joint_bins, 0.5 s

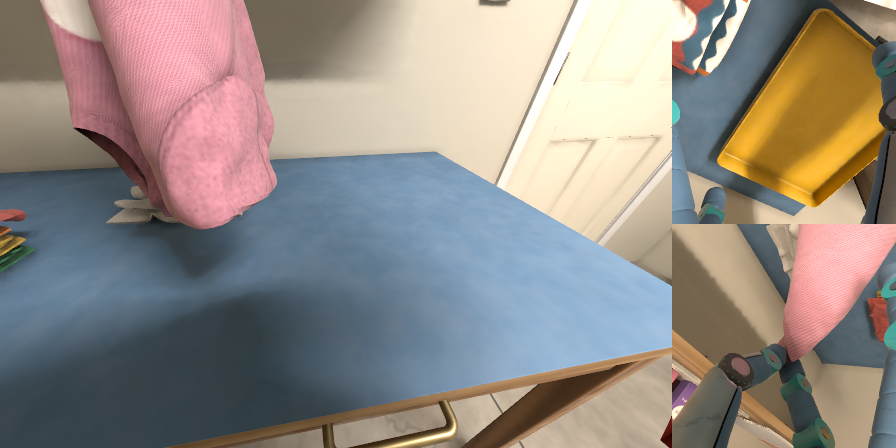R joints 132 38 -66 80 96 -103 -18, 441 -37 553, 58 0 -82, 0 100 0, 0, tips 0 -7 125, 75 0 122, 0 5 127, -75 0 122. L joints 64 88 -32 109 -73 112 -79, 380 411 318, 0 0 -100, -51 -86 0, 126, tips 0 73 123, 93 0 112, 0 -72 123, -93 0 112. Torso joints 436. Base. Head -29 34. Camera 154 -42 246, 72 -39 -57, -48 -88 0

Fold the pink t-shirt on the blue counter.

128 128 128 129 128 128 128 0 128 128 128 128 128 128 128 128 128 128 128 128 128 128 128 128 128 128 129 255 128 128 128 128 128 128 128 128 128 128 128 128 128 129 133 94 128 128
